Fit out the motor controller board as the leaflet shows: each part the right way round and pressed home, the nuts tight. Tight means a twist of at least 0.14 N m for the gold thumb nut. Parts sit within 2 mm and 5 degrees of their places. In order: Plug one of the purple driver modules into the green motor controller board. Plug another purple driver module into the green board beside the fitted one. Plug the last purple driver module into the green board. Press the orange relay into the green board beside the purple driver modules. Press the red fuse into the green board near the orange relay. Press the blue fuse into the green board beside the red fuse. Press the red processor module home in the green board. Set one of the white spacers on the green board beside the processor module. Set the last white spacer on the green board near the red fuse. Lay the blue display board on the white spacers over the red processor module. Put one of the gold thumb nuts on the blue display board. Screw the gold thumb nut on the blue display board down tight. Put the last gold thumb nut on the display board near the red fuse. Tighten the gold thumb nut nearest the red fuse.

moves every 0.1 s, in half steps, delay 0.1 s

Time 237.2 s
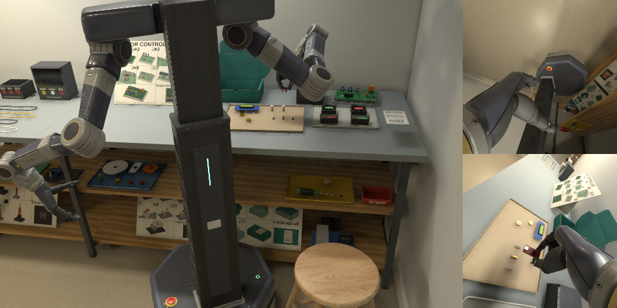C531 R546660638500600500407500538005t515533624i516561626m507545563r490542556l478542551e558630560 L353707525577538552507415552096t515512623i521394624m504394625r487393622l472396602e386635496

R598500509500560498500e482524500
R598500520498560498500e495512507
R597500532500558498500e505508522
R597500542500556498500t502511496r500501500e509508533
R595502551500554498500e519498539
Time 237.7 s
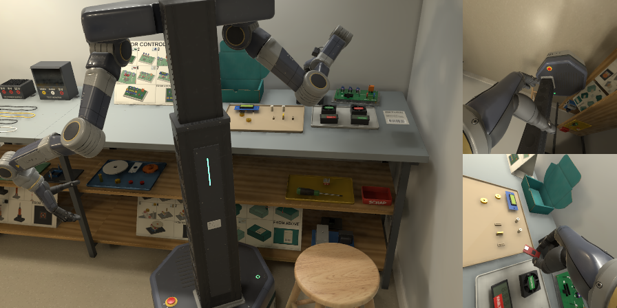C531 R573660642499600500443500582005t515533624i516561626m507545563r490542556l478542551e556633560 L353707525577538552507415552096t515512623i521394624m504394625r487393622l472396602e386635496

R595500559500552498500
R594498564502552498500
R592500564502552498500
R587502561500554498500
R582508558500556498500
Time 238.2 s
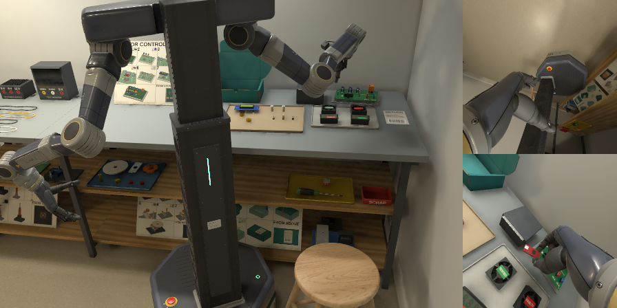C531 R600660657498600500491500600005t516533624i516561626m507545563r490543556l478542550e563629571 L353707525577538552507415552096t515512623i521394624m504394625r487393622l472396602e386635496

R575520555501552496500
R566532549501544496500
R551550538500526498500
R537566529
R518566519e487520536
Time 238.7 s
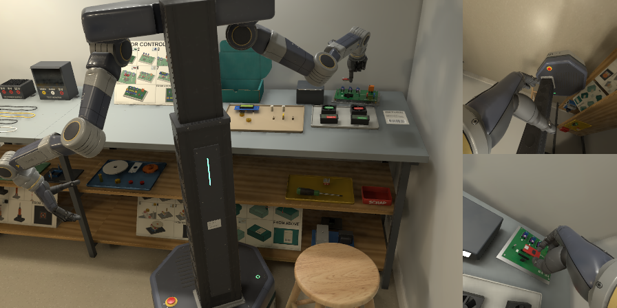C531 R620668670498600500533501595005t516533624i516561626m507545563r490543556l478542550e567625584 L353707525577538552507415552096t515512623i521394624m504394625r487393622l472396602e386635496

R504556507e485524517
R497538503
R496522501
hold
R498502500
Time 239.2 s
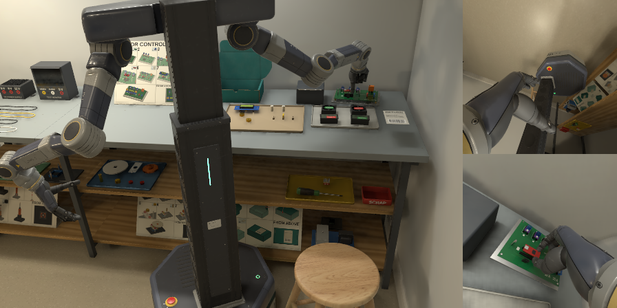C531 R622681672499600500533500594005t516533624i516561626m507545563r490543556l478542550e564629590 L353707525577538552507415552096t515512623i521394624m504394625r487393622l472396602e386635496

hold
hold
hold
hold
hold
R498498500
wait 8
R500500498504502501500
R500502498507504503500
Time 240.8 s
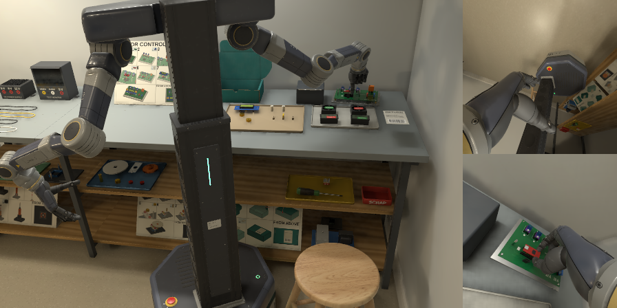C531 R622681672499600500533500595005t516533624i516561626m507545563r490543556l478542550e564629590 L353707525577538552507415552096t515512623i521394624m504394625r487393622l472396602e386635496

R500504498
R500504498502500500500
R500504500
hold
R498500500
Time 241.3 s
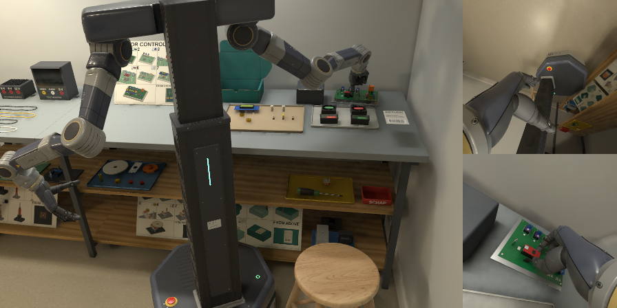C531 R622683672498600503534498594005t516533624i516561626m507545563r490543556l478542550e564630589 L353707525577538552507415552096t515512623i521394624m504394625r487393622l472396602e386635496

hold
Rt502510498i501487496
hold
R500500500
Rt501512496i502489496
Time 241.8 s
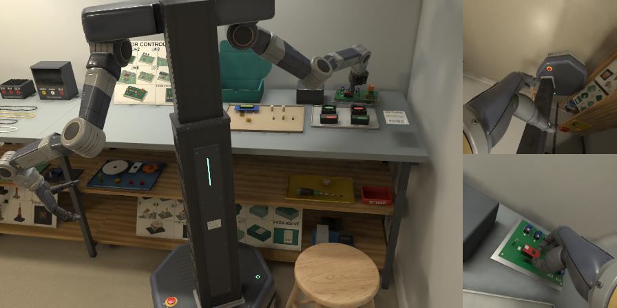C531 R622683672498600503534498594006t517532625i516560626m507545563r490543556l478542550e564630589 L353707525577538552507415552096t515512623i521394624m504394625r487393622l472396602e386635496

Rt500510497i501492497
Rt500503499i500497499
Rt500499500i500501500
Rt501498500i500502500
Rt500497500i499503500
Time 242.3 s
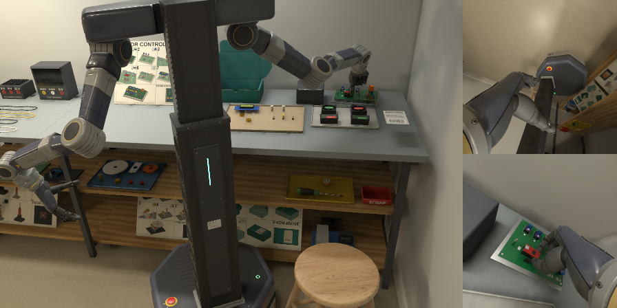C531 R622683672498600503534498594008t516531625i515561626m507545563r490543556l478542550e564630589 L353707525577538552507415552096t515512623i521394624m504394625r487393622l472396602e386635496

Rt500496500i499504500
Rt499496500i499505500m500498503r500498503l500498504
Rt499498500i500503500m500499504r500497504l500499503
Rm499499507r500498506l501498506
Rm499500504l501499503
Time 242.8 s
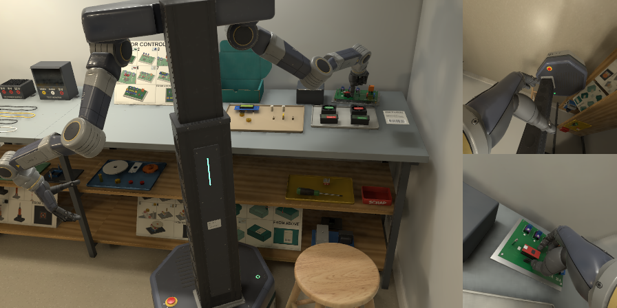C531 R622683672498600503534498594014t516526625i515567626m507544566r490541559l478540553e564630589 L353707525577538552507415552096t515512623i521394624m504394625r487393622l472396602e386635496

Rl500500502
Rm500500502r500500502l500500502
Rr500500502
R498494500m500500502r500500502
R498490500m500500502r500500502l501500502
R496484501497500497500m500500502r500500502
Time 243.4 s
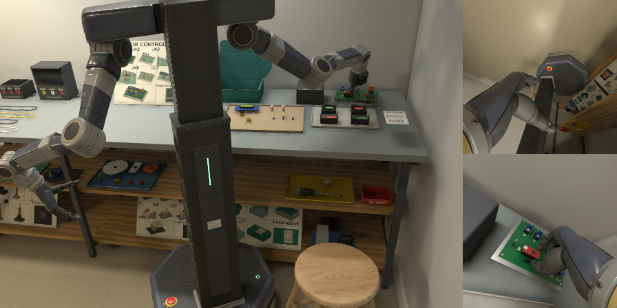C531 R622682672498600503534498594014t516526625i515567626m506544571r490540564l478539558e564630589 L353707525577538552507415552096t515512623i521394624m504394625r487393622l472396602e386635496

R492480502495500495500m500500502
R484486503495500497500m500500502
R477492507
R481498506
hold
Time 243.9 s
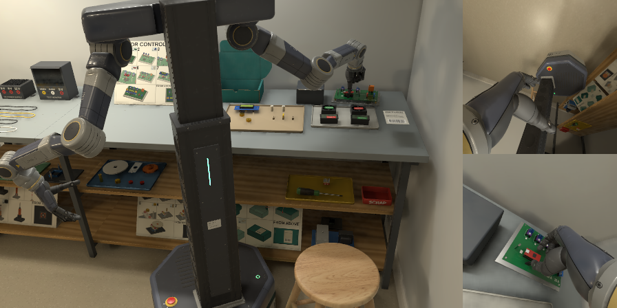C531 R618679673501600500534499594014t516526625i515567626m506543574r490540566l479539559e564630587 L353707525577538552507415552096t515512623i521394624m504394625r487393622l472396602e386635496

hold
hold
Rt499506500i500494500
hold
Ri500494500
Rt500505500i501494500
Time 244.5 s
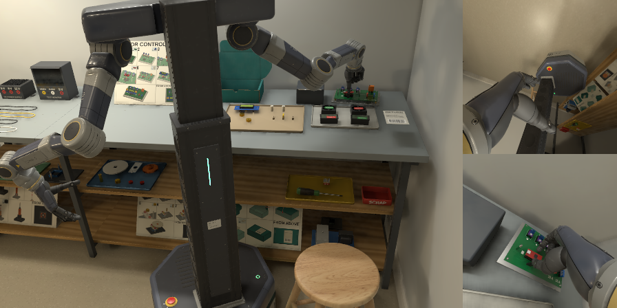C531 R618679673501600500534500594007t515531625i515562626m506543574r490540566l479539559e564630587 L353707525577538552507415552096t515512623i521394624m504394625r487393622l472396602e386635496

Rt500505500i501494500
Rt500505500
Rt500504499i500495499
Rt500502500i500499500
hold
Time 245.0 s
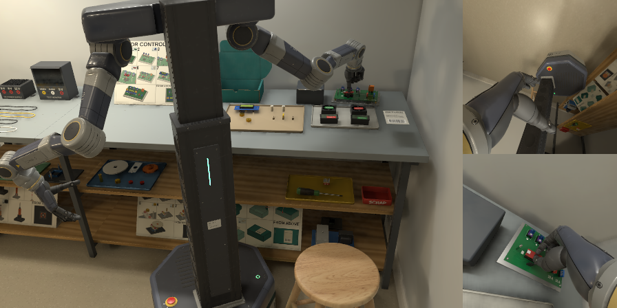C531 R618679673501600500534500594000t515538624i516555625m506543574r490540566l479539559e564630587 L353707525577538552507415552096t515512623i521394624m504394625r487393622l472396602e386635496

hold
R500500500i500501500
R500502500
R500504500
R498508498
R498510498
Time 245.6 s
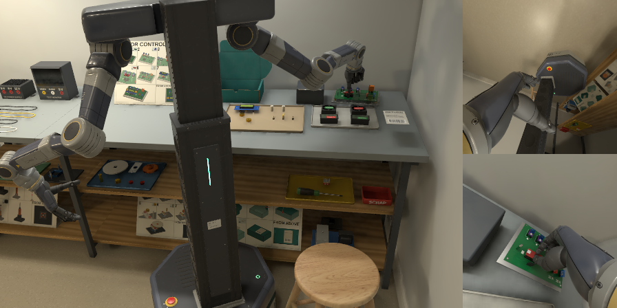C531 R618680673501600500534500594000t515538625i516556626m506543574r490540566l479539559e564630587 L353707525577538552507415552096t515512623i521394624m504394625r487393622l472396602e386635496

R500510500
R500514500
R498520498
R498526498
R498530498
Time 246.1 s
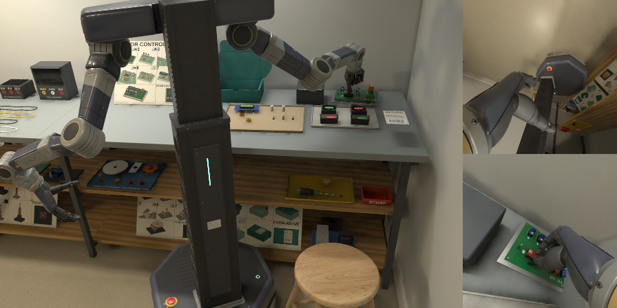C531 R618682673501600501534499594000t514538625i516556626m506543574r490540566l479539559e563631588 L353708525577538552507415552096t515512623i521394624m504394625r487393622l472396602e386635496

R498532500
R498528500t501500500
R498518498
R498506498
R498502500
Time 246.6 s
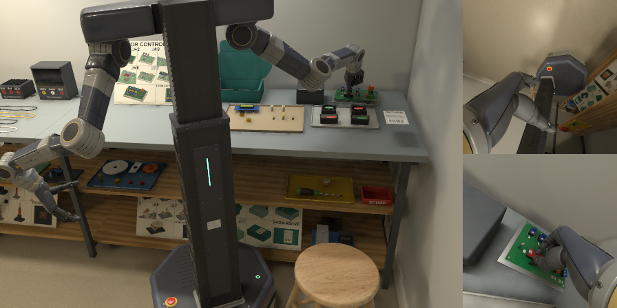C531 R618683673501600501534499594000t514538624i516556625m506543574r490540566l479539559e563631588 L353708525577538552507415552096t515512623i521394624m504394625r487393622l472396602e386635496

R498500500t502500500
hold
Ri499502500
hold
Rt500491499i498510499
R500496500t500484499i498516499
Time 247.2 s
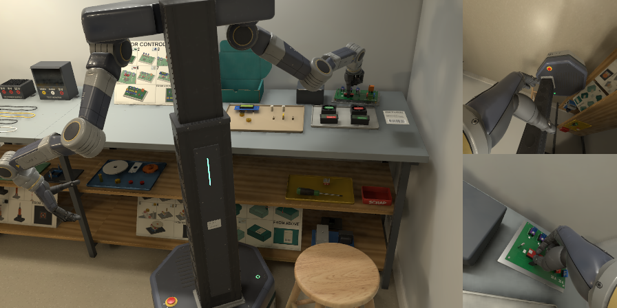C531 R618683673501600500534500594000t516538624i516556625m506543574r490540566l479539559e563631588 L353707525577538552507415552096t515512623i521394624m504394625r487393622l472396602e386635496

R500488500t500482499i498515499
R499482496t500482500i500506500
R499478494t499483501i500499501
R499480494t499486502
R500470498t499501502
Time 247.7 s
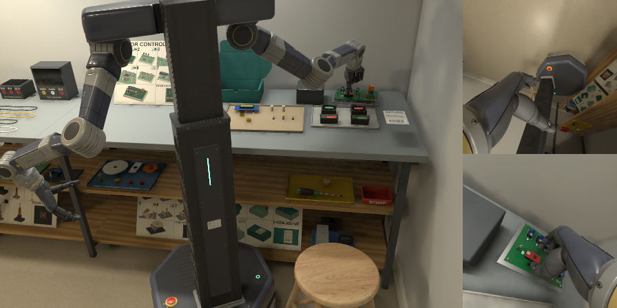C531 R618679673501600500534500594023t516519623i515570625m506543574r490540566l479539559e564630587 L353707525577538552507415552096t515512623i521394624m504394625r487393622l472396602e386635496

R500456500t499507501
R500450500t499509501i500499500
R500454500t500505500
R500466500
R498476500
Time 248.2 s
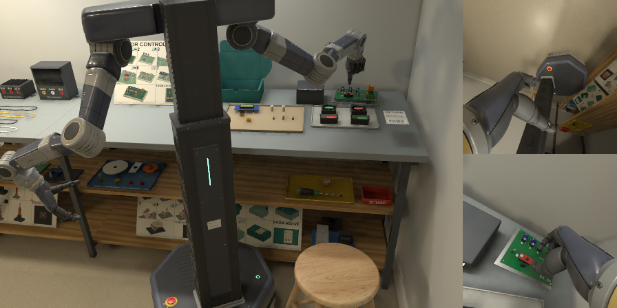C531 R618668673501600500534500594017t515524625i515569626m506543574r490540566l479539559e566626586 L353707525577538552507415552096t515512623i521394624m504394625r487393622l472396602e386635496

R498486500t500501500
hold
hold
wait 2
Rt500496501i501505501m500500504
Rt500485502i500518502m499504521
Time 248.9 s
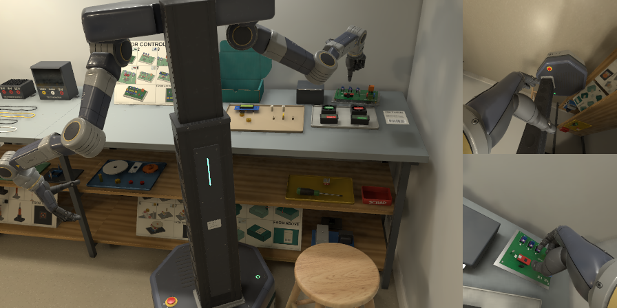C531 R618666673501600500534500594016t515525625i515569626m506543574r490540566l479539559e567624585 L353707525577538552507415552096t515512623i521394624m504394625r487393622l472396602e386635496

Rt500472501i506529501m498527544
Rt500468498i506527498m497554545
Rt500476496i506520496m500553529
Ri504509498m502538508
Ri503507498m503517500
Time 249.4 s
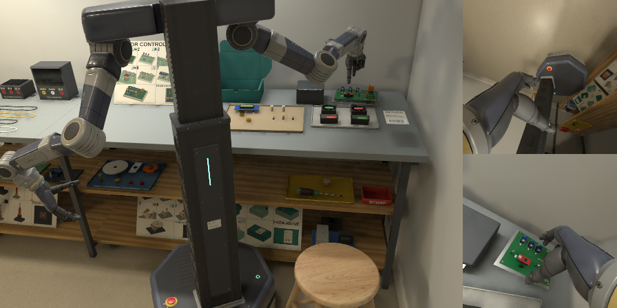C531 R618666673501600500534500594092t515490624i521600626m504595626r490540566l479539559e567624585 L353707525577538552507415552096t515512623i521394624m504394625r487393622l472396602e386635496

hold
hold
Rm500501500
R498498498500502500500t500510502i500495501m500495500
R489498496500504500500t500517502i500488501m500488500e492512493
R472496492500508500500t500516501i500487501e486522485
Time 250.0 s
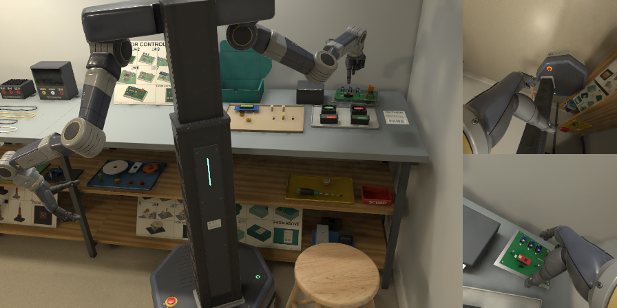C531 R618666673501600500534500594096t515489623i524604625m507605625r490540566l479539559e567624585 L353707525577538552507415552096t515512623i521394624m504394625r487393622l472396602e386635496

R450492486500516500500t500511500i500489500m500488500e476538474
R430488480500524500500t500510500i500489500m500488500e467548468
R408484473500530500500t500514500i500489500m500488500e461550463
R393484470498536500500t500514500i500489500m500488500e457548464
R386486467498538500500t500511500i500489500m500488500e456546475
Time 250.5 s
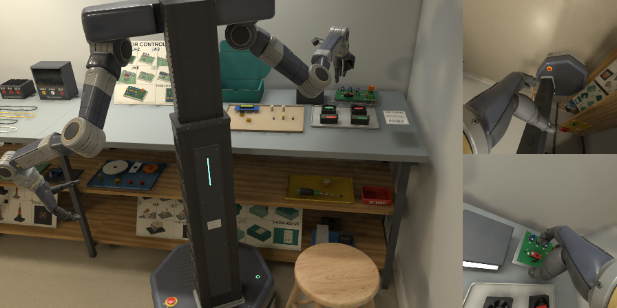C531 R603663669501600501551499586058t515511625i524584626m507585625r490540566l479539559e559635578 L353707525577538552507415552096t515512623i521394624m504394625r487393622l472396602e386635496

R385488468498538500500t500508500i500488500m500488500e461538482
R385490468498538502500t501501499i500498499m500498499e467530491
R385494468498538502500t501507498i500496499m500496499r500500498l500500498
R385498468498538500500t500499500i500498500m500499500r500499500l500499500
R387506469498540500500t500504500i500495500m500496500r500500499
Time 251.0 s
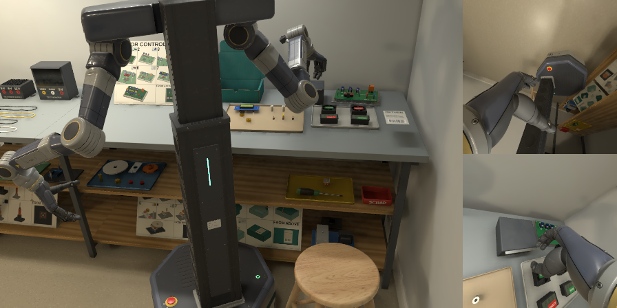C531 R571660659501600501578499562035t515523624i524573625m507573625r490540566l479540559e548646573 L353707525577538552507415552096t515512623i521394624m504394625r487393622l472396602e386635496

R396524471498540502500t500506499i500495499m500495499r500500497l500500498
R408542473497536503500t500501500i500499500m500499500r500500501l500500501e437544522
R434562479496522501500t500503500i500498500m500498500r500500501l500501500e433538494
R459574489t500498501i500501501m500500501r500500502l500500502e452520467
R480568494t500497501m500500501e475504462
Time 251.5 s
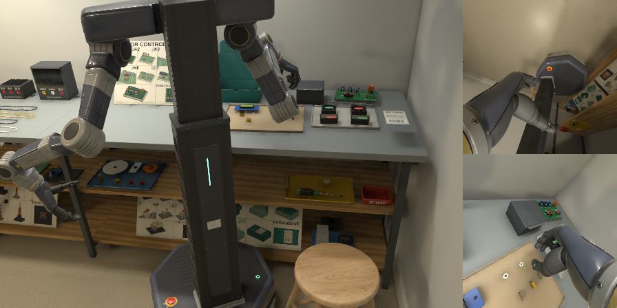C531 R545668652501600501594499534026t515527624i524568625m507569625r490540565l478539559e533657576 L353708525577538552507415552096t515512623i521394624m504394625r487393622l472396602e386635496

R493556497e492496471
R500540500t500498500e500496482
R502522500e502496491
R500510500
hold
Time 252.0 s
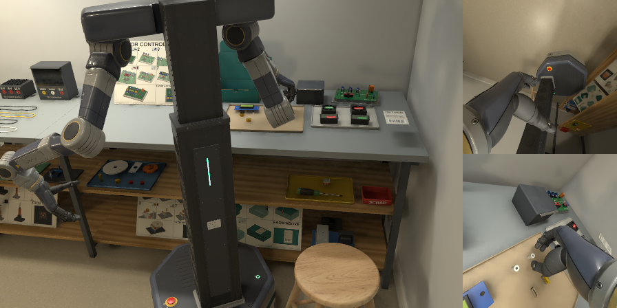C531 R543681651501600500594499534029t515525624i524568626m507569626r490540566l478539560e530657569 L353707525577538552507415552096t515512623i521394624m504394625r487393622l472396602e386635496

hold
hold
hold
hold
R502500502
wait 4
R502500500
hold
hold
hold
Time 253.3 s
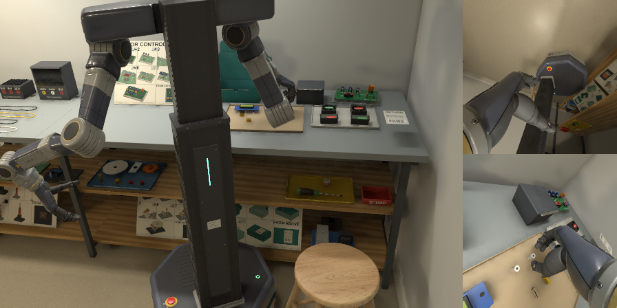C531 R543682652501600500594499534029t515525624i524568626m507569626r490540566l478539560e530656569 L353707525577538552507415552096t515512623i521394624m504394625r487393622l472396602e386635496

R500502500i500499500m500498500
R500512502500500502500t500505500i500496500m500495500
R502522502
R502524500t500501500i500499500m500499499
R500520500t500504499i500497499m500497499l501500499
R500512500t500501500i500499500m500499500l501500500
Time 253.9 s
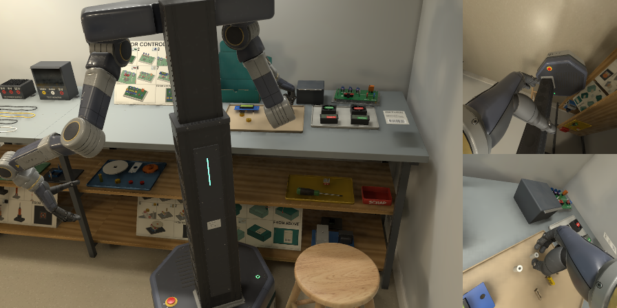C531 R543686652500600500594500534022t515528624i524565625m507565625r490540566l478539560e530656568 L353707525577538552507415552096t515512623i521394624m504394625r487393622l472396602e386635496

R500506502t500503500i500498500m500497500
Rt500506499i499497500m500497499r500500498l500500498
Rt500499500i500501500m500501500r500500501l500500501
Ri500501500r500500501l500500501
Rl500500501
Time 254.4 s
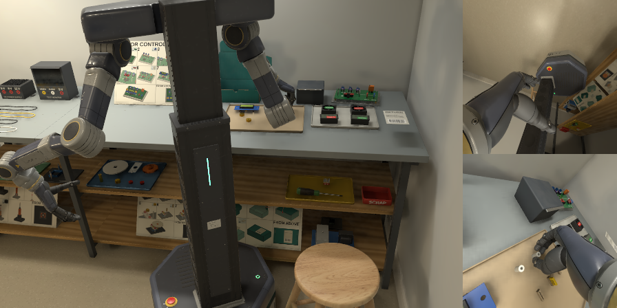C531 R543687652500600500594500534015t515532624i523563625m507562625r490540565l479539559e530656568 L353707525577538552507415552096t515512623i521394624m504394625r487393622l472396602e386635496

Rt500502500i500496500m500496500
Rt500504500
Ri500495500m500495500
Rt500503500i500495500m500495500
Rt500503500i500495500m500495500
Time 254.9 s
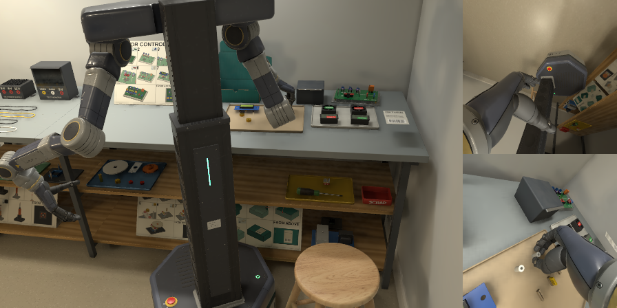C531 R543687652500600500594500534010t515534624i523559625m507559625r490540566l479539560e530656568 L353707525577538552507415552096t515512623i521394624m504394625r487393622l472396602e386635496

Ri500495500m500495500
Rt500503500i500494500m500495500
Rt500501499i500499499m500499499
Rt500506498i499498498m499498498r500500498l500500499
Rt501511496i499497497m499497497r500500497l501500497
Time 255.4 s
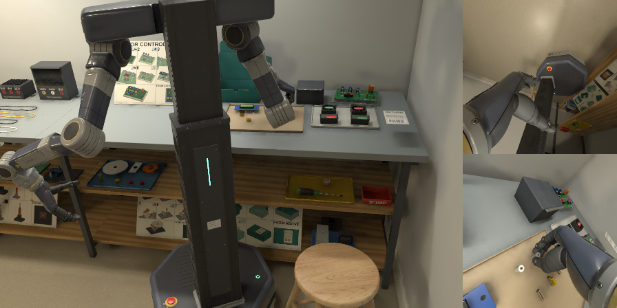C531 R543687652500600500594500534005t515534624i524554626m507554625r490540566l479539560e530656568 L353707525577538552507415552096t515512623i521394624m504394625r487393622l472396602e386635496

Rt501511497
Rr500500497l501501497
Ri499495499r500500497l501500497
R502494500
R502486500r500500497l500500498
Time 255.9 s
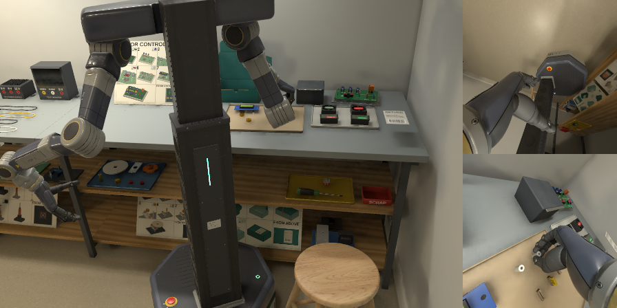C531 R543687652500600500594500534003t515537623i524555625m506554624r490540561l479539555e530656568 L353707525577538552507415552096t515512623i521394624m504394625r487393622l472396602e386635496

R500480500
R500472500r500501497l500500498e500502510
R502452502e499506523
R509430502i498494498r500501498l500501498e506506536
R526416509e546488549
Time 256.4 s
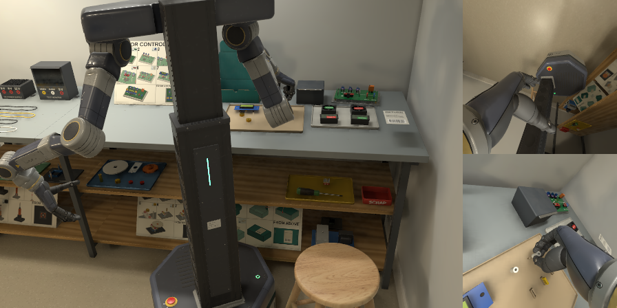C531 R544677652500600500594500534003t515537623i524555625m506554624r490541558l479539553e529657571 L353707525577538552507415552096t515512623i521394624m504394625r487393622l472396602e386635496

R547412518500498500500e574470558
R574432531500494500500r499501499l500501499
R601462540500490500500
R612484543502488500500
R613496541502488500500r500502499l500501500
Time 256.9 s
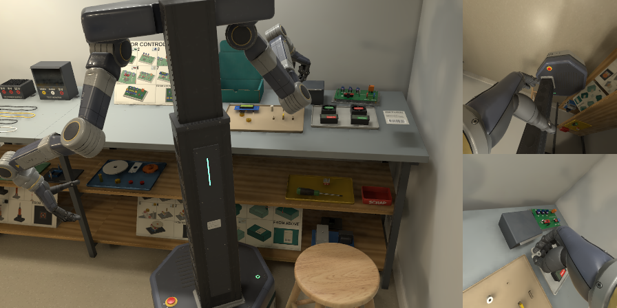C531 R562660660500600499592501539003t515537624i523555626m506554624r490542556l478541551e545650582 L353707525577538552507415552096t515512623i521394624m504394625r487393622l472396602e386635496

R615500541502490500500
R616500542502490500500e536466517
R614504543502490498500e528472525
R609510540502490498500e526470527
R593522533502492498500e521474522
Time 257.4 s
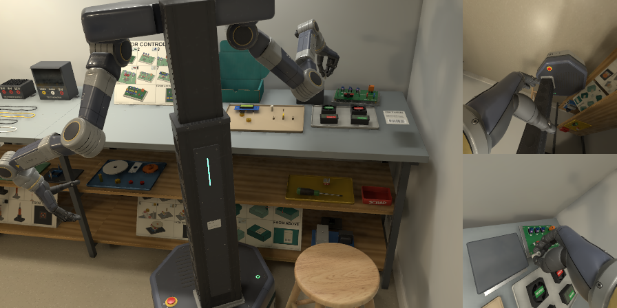C531 R593660672499600499587501549003t515537624i523555626m506554624r490543556l478542551e556640587 L353707525577538552507415552096t515512623i521394624m504394625r487393622l472396602e386635496

R575536525502494498500e512484518
R546546513e500500508
R523548503e492510502
R508540498
R502524498
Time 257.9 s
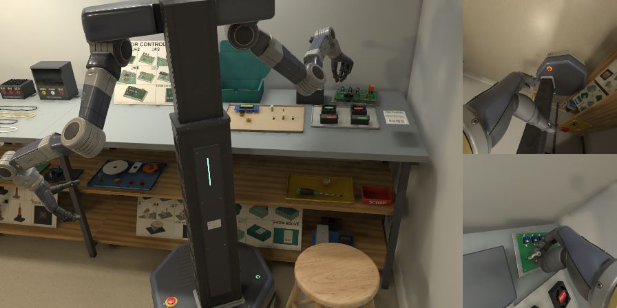C531 R607670677499600500586501552003t515537624i523555626m506554624r490543556l478542551e559636591 L353707525577538552507415552096t515512623i521394624m504394625r487393622l472396602e386635496

R500512498
hold
hold
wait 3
Ri499493497m500497499
R498498498
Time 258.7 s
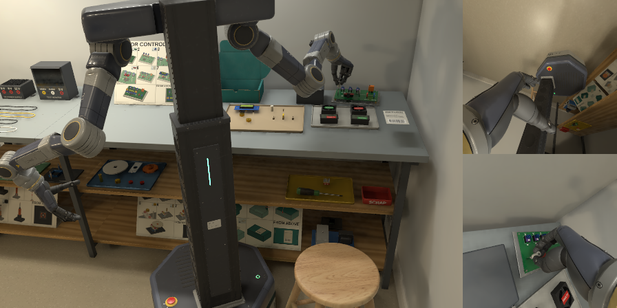C531 R607673677500600500586500552003t515537624i523555626m506554624r490543556l478542551e558638591 L353707525577538552507415552096t515512623i521394624m504394625r487393622l472396602e386635496

hold
R500500498
hold
hold
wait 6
R498500498501500494500
